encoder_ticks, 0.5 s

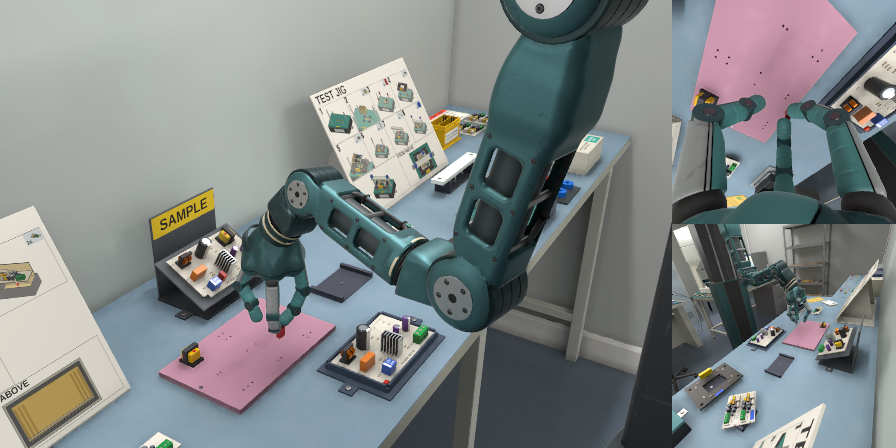R joints 0 6 99 11 -65 163, 481 21 79, 1 1 -100, -96 -28 -1, 23, tips 0 -34 152, 12 7 150, -11 6 150. Torso joints 779. Base. Camera -229 600 692, 63 -63 -44, -71 -71 0
2047,2112,3173,2179,1305,3902,23,0,-34,152,12,7,150,-11,6,150,779,0,0,2048

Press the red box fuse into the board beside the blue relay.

2195,2060,3225,2525,1073,3154,8,0,-34,152,0,0,144,1,0,143,779,0,0,2048
